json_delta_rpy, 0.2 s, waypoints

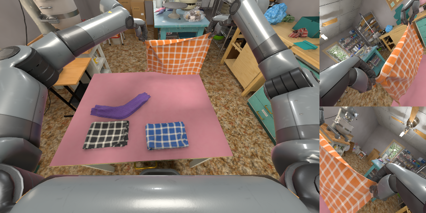R 820 -293 428, 29 13 -95, 89 34 31, 0, tips 16 47 120, 24 56 124, 6 56 124, -13 50 121. L 800 94 417, 24 -15 -96, -84 47 -29, 0, tips 17 -50 120, 24 -58 125, 6 -51 123, -13 -50 121. Base. Head 0 54. Camera 123 0 695, 58 0 -81, 0 -100 0

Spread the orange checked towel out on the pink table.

{"right": {"position": {"x": 1.3, "y": 8.5, "z": 0.1}, "rotation": {"roll": 0.4, "pitch": -0.4, "yaw": -0.8}, "thumb": {"thumb_x": 4.7, "thumb_y": 23.1, "thumb_z": -12.7}, "index": {"index_x": -1.9, "index_y": -18.5, "index_z": -8.5}, "middle": {"middle_x": 0.0, "middle_y": -9.4, "middle_z": -4.5}, "ring": {"ring_x": -0.1, "ring_y": -0.1, "ring_z": 0.0}}, "left": {"position": {"x": 0.8, "y": 8.4, "z": -5.2}, "rotation": {"roll": -1.0, "pitch": -0.2, "yaw": 5.1}, "thumb": {"thumb_x": 5.1, "thumb_y": -21.5, "thumb_z": -12.5}, "index": {"index_x": -2.0, "index_y": 21.6, "index_z": -9.7}, "middle": {"middle_x": 0.0, "middle_y": 6.0, "middle_z": -3.0}, "ring": {"ring_x": -0.1, "ring_y": 0.1, "ring_z": 0.0}}, "head": {"pan": 0.0, "tilt": -0.2}}
